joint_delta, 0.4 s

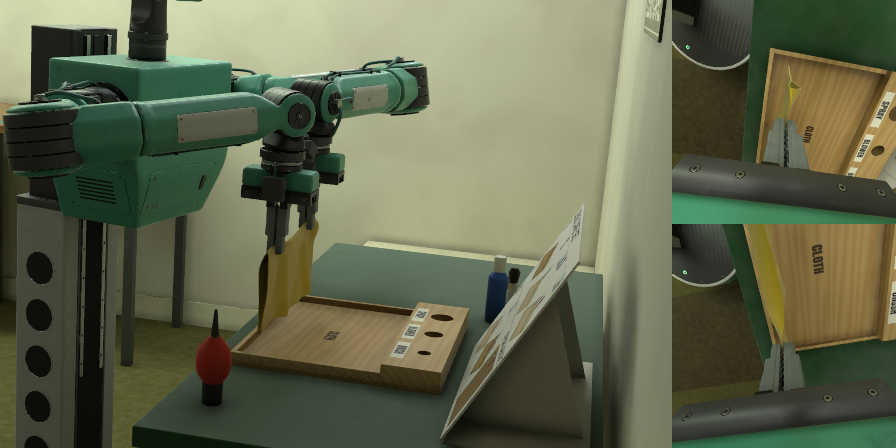R joints 99 59 -90 118 -82 96 -43, 497 -281 174, -1 -1 -100, 98 20 -1, 3. L joints 101 7 -90 101 100 -89 17, 458 -95 175, 0 0 -100, 98 21 0, 2. Torso joints 603. Base. Camera 1283 -1786 580, -41 89 -21, 90 43 7

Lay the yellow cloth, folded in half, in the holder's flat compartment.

R487494494491492494496503 L484504494495493509495498 B500500500
